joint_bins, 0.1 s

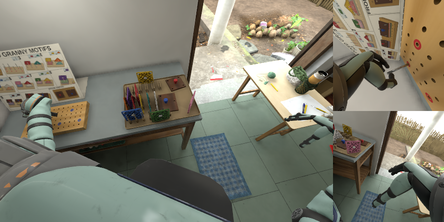R joints 19 22 32 108 110 -138 42, 421 -337 175, -15 40 -91, 94 34 0, 81, tips 13 -10 103, 18 89 104, 3 90 105. L joints -3 37 45 70 -13 -63 20, 162 834 84, -63 58 -51, -65 -76 -7, 9, tips 15 -24 91, 15 -55 91, 5 -36 62. Torso joints 284. Base. Head 20 54. Camera 102 26 617, 48 20 -85, 34 -94 -3

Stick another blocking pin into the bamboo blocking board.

128 128 128 128 128 128 128 255 128 128 128 128 128 128 128 128 128 128 127 129 133 131 123 125 30 128 128 128 128 128 128 128 128 128 128 128 128 128 128 128
